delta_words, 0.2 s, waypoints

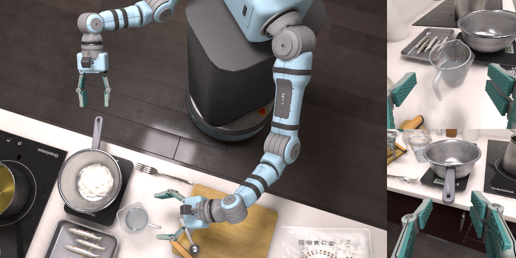R -306 1065 354, -2 50 -87, -100 0 2, 60. L -96 1077 4, -88 46 -8, -4 10 99, 104. Camera 1189, 0 97 24, 100 0 0

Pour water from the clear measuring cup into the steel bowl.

R down 6 tipaway 0 L down 6
